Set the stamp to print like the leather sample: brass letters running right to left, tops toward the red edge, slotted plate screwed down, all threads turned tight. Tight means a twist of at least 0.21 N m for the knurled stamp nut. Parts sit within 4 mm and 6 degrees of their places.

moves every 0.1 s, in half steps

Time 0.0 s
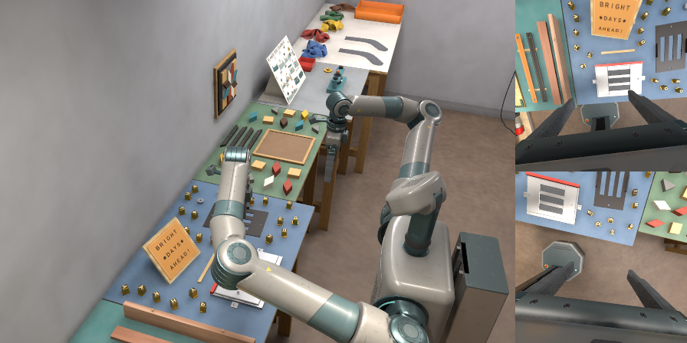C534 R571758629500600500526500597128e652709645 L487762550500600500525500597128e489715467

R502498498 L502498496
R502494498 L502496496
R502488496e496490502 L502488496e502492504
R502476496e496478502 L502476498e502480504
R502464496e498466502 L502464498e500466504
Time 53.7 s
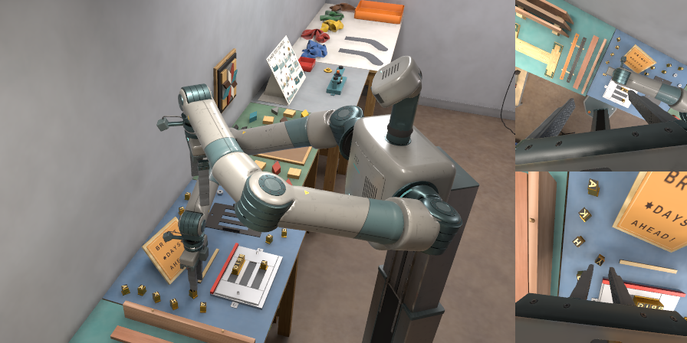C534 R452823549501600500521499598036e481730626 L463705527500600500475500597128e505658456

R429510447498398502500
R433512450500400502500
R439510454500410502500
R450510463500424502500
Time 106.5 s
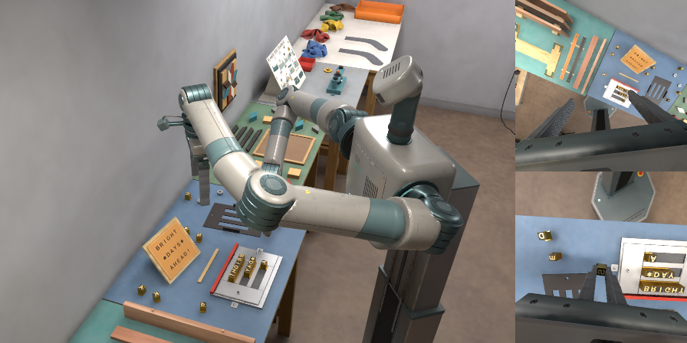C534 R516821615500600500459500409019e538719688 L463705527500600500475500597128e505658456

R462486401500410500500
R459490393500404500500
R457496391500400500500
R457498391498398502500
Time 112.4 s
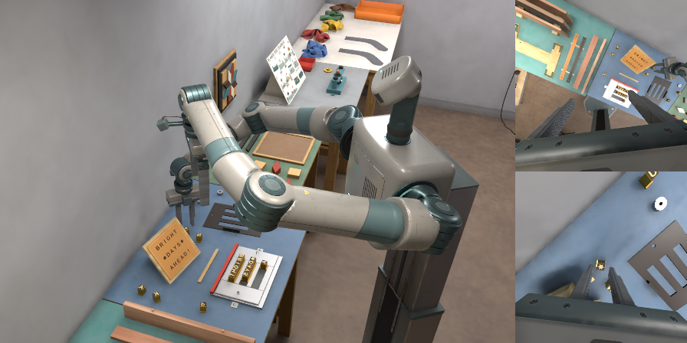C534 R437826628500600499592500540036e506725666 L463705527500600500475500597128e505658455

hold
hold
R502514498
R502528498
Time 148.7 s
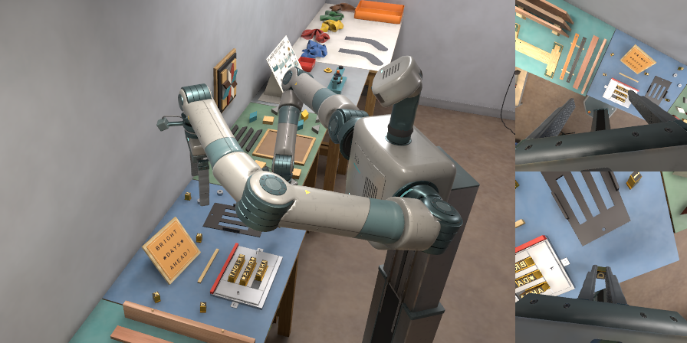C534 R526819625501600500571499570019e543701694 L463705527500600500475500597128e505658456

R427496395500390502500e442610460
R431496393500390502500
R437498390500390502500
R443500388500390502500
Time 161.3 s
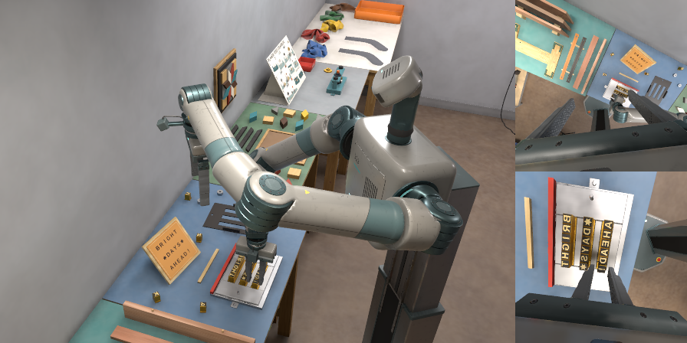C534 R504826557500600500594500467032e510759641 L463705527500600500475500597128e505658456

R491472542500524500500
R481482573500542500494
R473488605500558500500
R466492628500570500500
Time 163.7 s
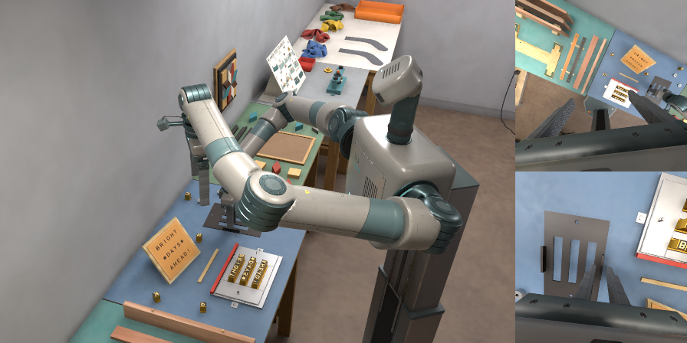C534 R481830634501600500475500403026e535723686 L463705527500600500475500597128e505658455

R502536498
R502532498
hold
R504510498500500502474
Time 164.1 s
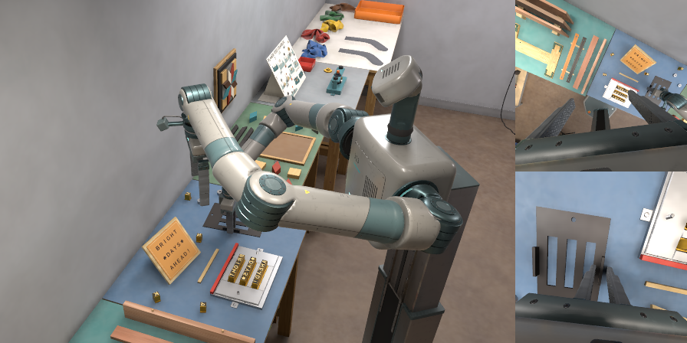C534 R481836634501600500475500403026e535727684 L463705527500600500475500597128e505658455

hold
hold
R502496498
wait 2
R502494498
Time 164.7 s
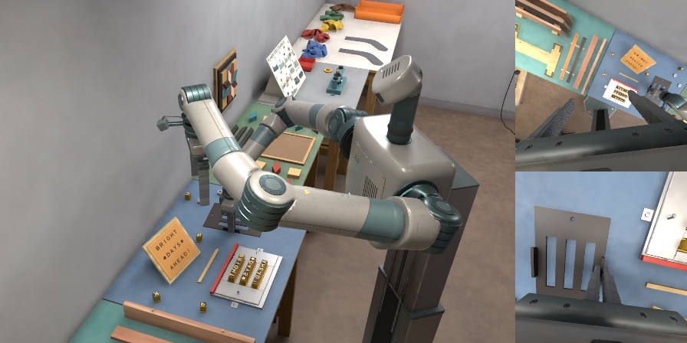C534 R481836634500600500475500403007e536727684 L463705527500600500475500597128e505658455

R502474498
R502454498
R502434496502498500500
R507428490502494498500
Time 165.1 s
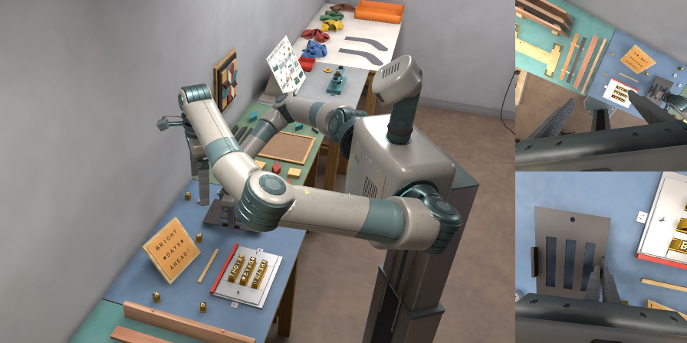C534 R481829633500600500476500403007e536723686 L463705527500600500475500597128e505658455

R516438475502486498500
R525452457500474500500
R536468432500458500500
R548478413500444500500
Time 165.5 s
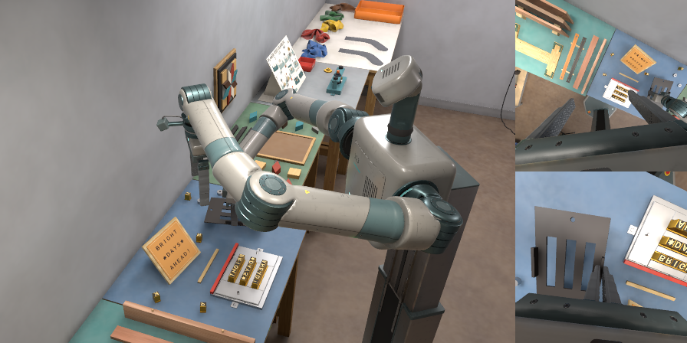C534 R485821625500600500493500400007e535720687 L463705527500600500475500597128e505658455

R555486397500436500500
R557490389500432500500
R559494386500430500500e467564458
R559498386500430498500
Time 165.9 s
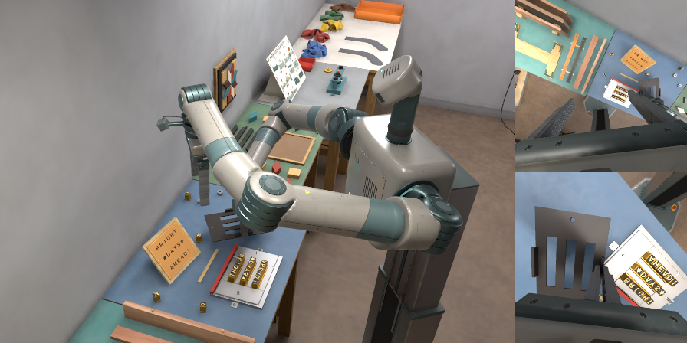C534 R495820607500600500533500406007e532729682 L463705527500600500475500597128e505658455

R559500388500428500500
R559502388500428500500
R561504386500430500500
R559506386500430500500
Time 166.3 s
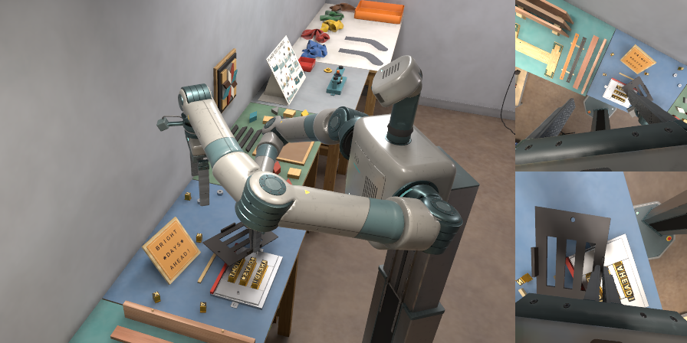C534 R505821588500600500569500428007e526742671 L463705527500600500475500597128e505658456

R559508390500432500500
R555508395500436500500
R548508411500446500500
R537506430500456500500
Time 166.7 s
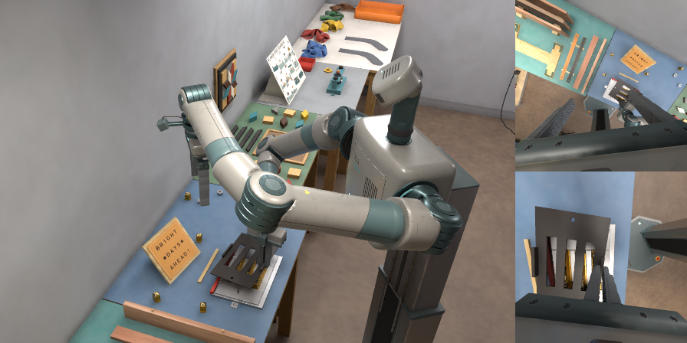C534 R514823571500600500591500458007e520755657 L463705527500600500475500597128e505658456

R527504454500472500500
R516502475500484500500
R509500489
hold
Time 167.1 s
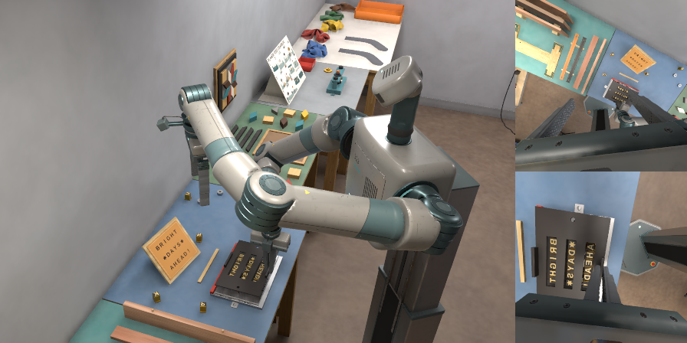C534 R516824567501600500594499467007e518759651 L463705527500600500475500597128e505658456

hold
hold
R500500498500498502500
R500504500
R502510500
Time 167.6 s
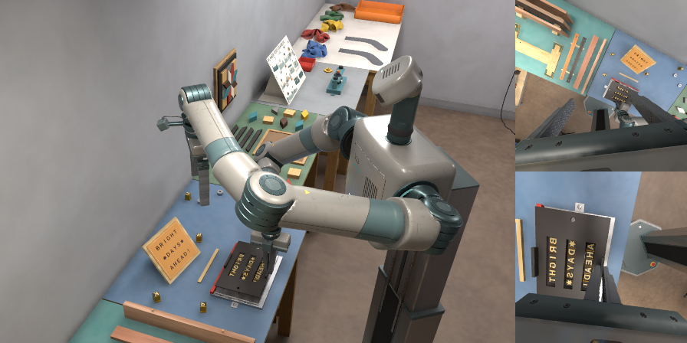C534 R516824567501600500595499468007e518759651 L463705527500600500475500597128e505658456

R502514500
R502516500
R502518498502500502500
R502520498
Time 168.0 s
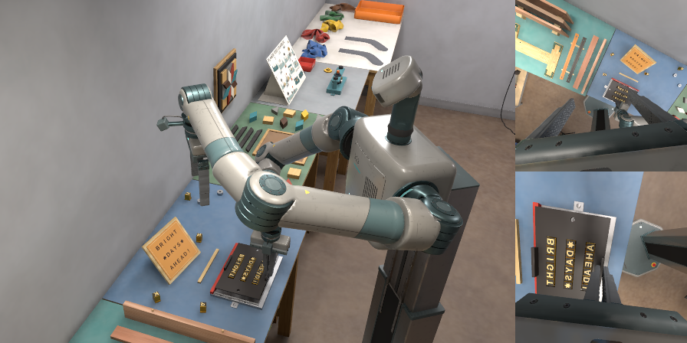C534 R516827567500600500595500468007e519760651 L463705527500600500475500597128e505658456

R502520498
R502518500
R502514500
R502510500
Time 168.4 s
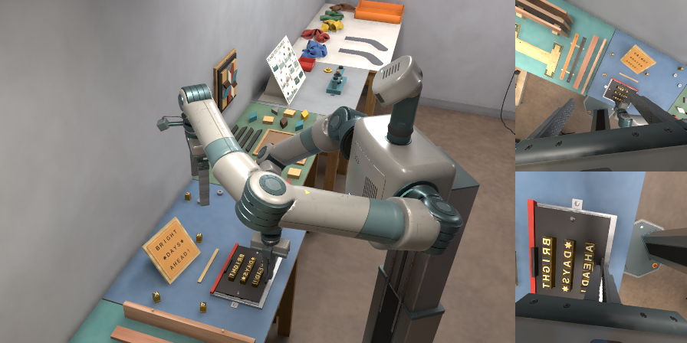C534 R516831567500600500595500468007e520761651 L463705527500600500475500597128e505658456

hold
R502502498
hold
hold
R502500498500500498510
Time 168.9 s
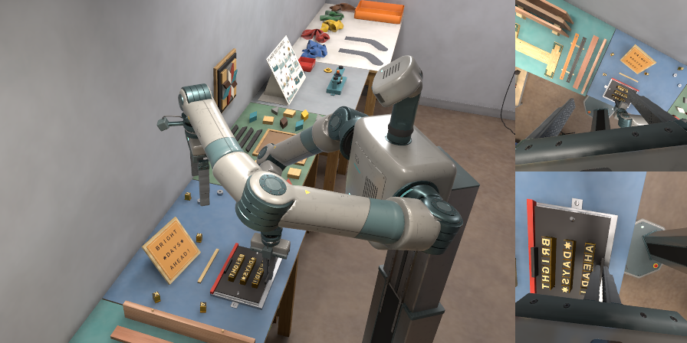C534 R516832567500600500595500468007e520761651 L463705527500600500475500597128e505658456

hold
hold
hold
R504486498
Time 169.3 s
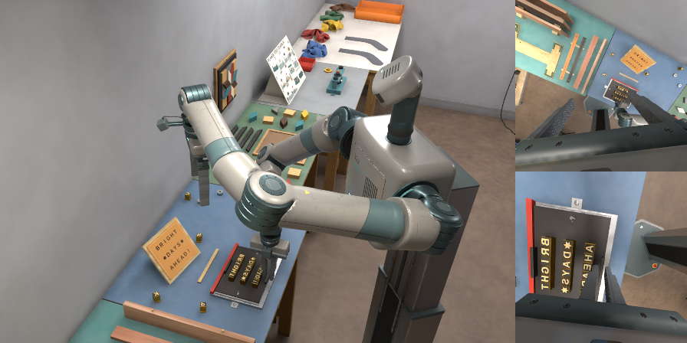C534 R516832567501600500595499468017e520761651 L463705527500600500475500597128e505658456

R504468498
R502454502e482482505
R500452506
R492460524500498500500
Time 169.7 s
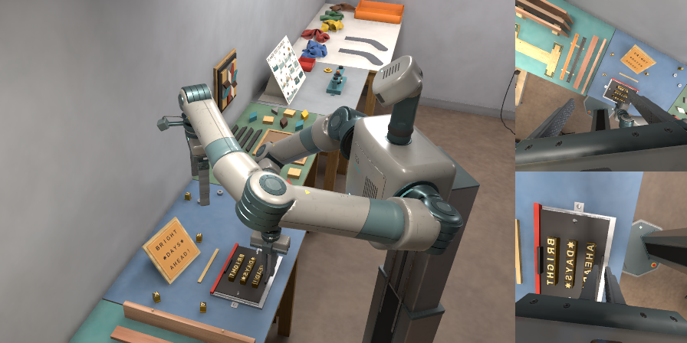C534 R516826567500600500595500468017e518759651 L463705527500600500475500597128e505658456

R483472547500494500500
R473482582500490500525
R461488614500484500500
R451490641500482500500
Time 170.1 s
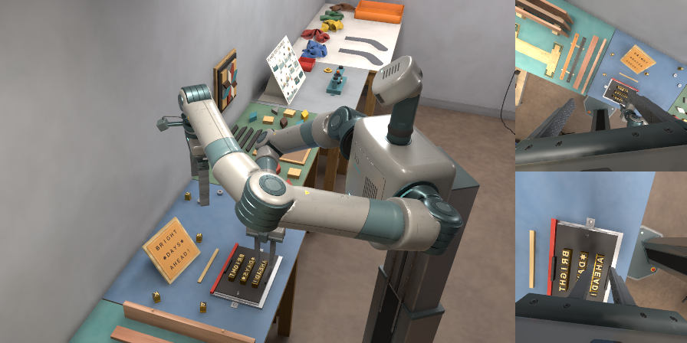C534 R511822579501600500596500473042e520748663 L463705527500600500475500597128e505658456

R444494657500480500500
R440494662500480502500
R439496664500478502500
R439496666500478502500
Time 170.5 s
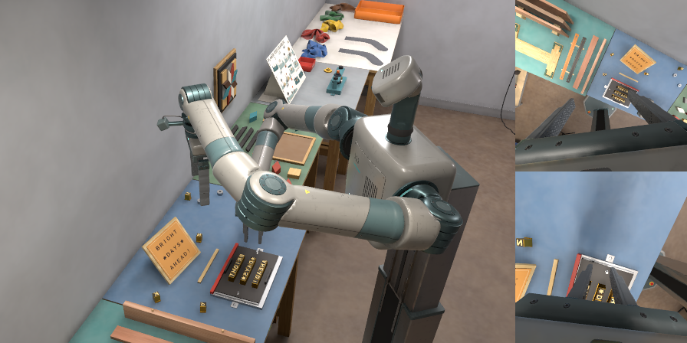C534 R502822603501600500599499483042e528726681 L463705527500600500475500597128e505658456

R439498666500478500500
R439500666500478500500
R439502666500478500500
R439504668500478502500
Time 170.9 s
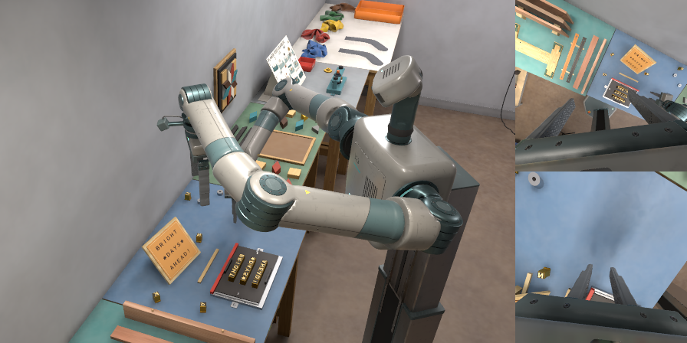C534 R490822635501600500600499498042e536709690 L463705527500600500475500597128e505658455

R439506668502478502500
R439508666502478502500
R441508667502478502500
R441510665502478502500
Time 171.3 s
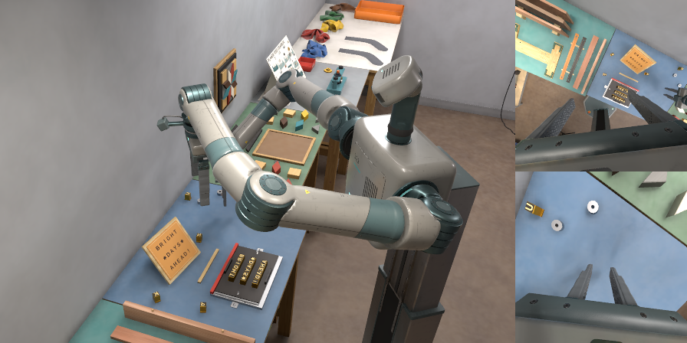C534 R479824664501600499599499511042e539703692 L463705527500600500475500597128e505658455

R444510661502478502500
R449512641502480502500
R459510616502484500500
R471508580502488500500
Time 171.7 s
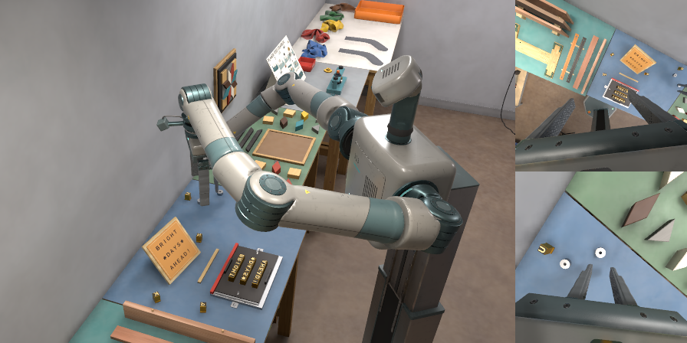C534 R469826689500600499598500522042e537706691 L463705527500600500475500597128e505658455

R483502549
R493500522
R499498508
hold
